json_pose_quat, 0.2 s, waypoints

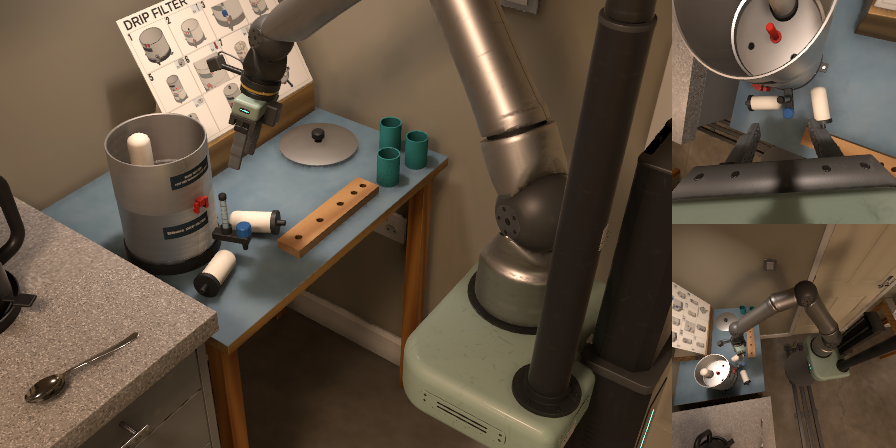R 598 -2 1001, 15 27 -95, 37 -91 -20, 64. Base. Camera -284 891 1809, 48 -63 -61, -80 -60 -1
{"arm": {"position": [0.598, -0.002, 1.001], "rotation": [0.120, -0.972, -0.177, -0.099], "gripper": 0.064}, "base": [0.000, 0.000, 0.000]}

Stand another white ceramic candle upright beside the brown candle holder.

{"arm": {"position": [0.600, -0.029, 0.957], "rotation": [0.135, -0.967, -0.213, 0.030]}}
